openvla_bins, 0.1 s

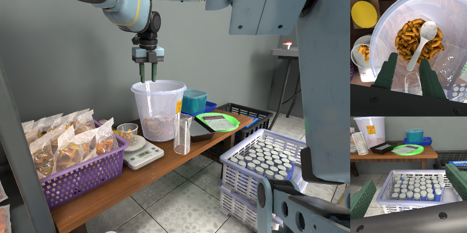R 690 38 610, -77 -17 62, 62 -45 64, 110. L -108 -150 785, -7 86 50, 88 -18 43, 35. Base. Camera 410, 0 -93 -37

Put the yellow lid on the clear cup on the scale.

128 128 128 128 128 128 255 112 129 125 126 115 121 174 128 128 128
